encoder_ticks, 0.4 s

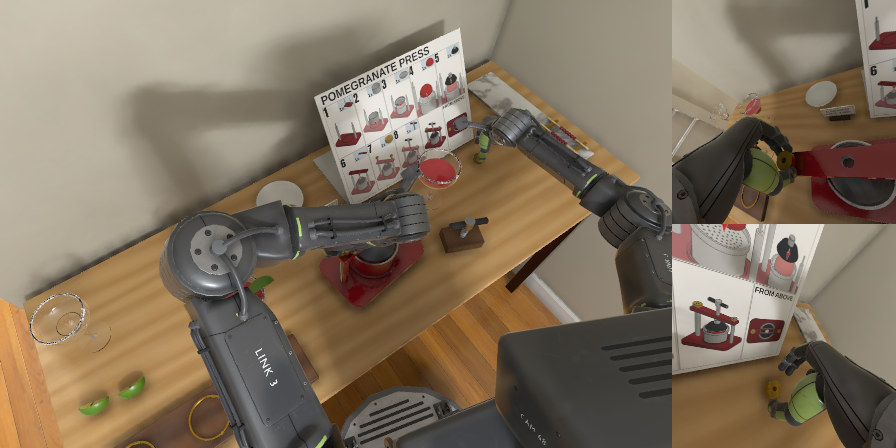R joints 65 41 -66 61 40 -62 56, 657 -391 52, 1 1 -100, 85 -52 0, 46, tips 15 16 124, 23 77 125, 6 78 126, -10 40 66, -21 39 59. L joints 116 13 -115 109 84 -92 141, 443 67 190, 0 -1 -100, -66 -75 1, 21, tips 15 -29 124, 24 -64 125, 5 -66 125, -10 -40 62, -21 -39 56. Torso joints 456. Base. Camera 96 190 915, 48 -15 -87, -33 -94 -2
2782,2513,1298,2737,2504,1337,2690,46,15,16,124,23,77,125,6,78,126,-10,40,66,-21,39,59,3365,2192,740,3293,3005,997,3649,21,15,-29,124,24,-64,125,5,-66,125,-10,-40,62,-21,-39,56,456,0,0,2048

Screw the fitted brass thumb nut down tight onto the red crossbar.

2783,2509,1298,2730,2505,1340,2687,46,15,16,124,23,77,125,7,78,126,-10,40,66,-21,39,58,3389,2375,706,3446,2769,1292,3186,6,19,-64,108,21,-49,119,5,-48,117,-9,-40,58,-21,-39,53,457,0,0,2048
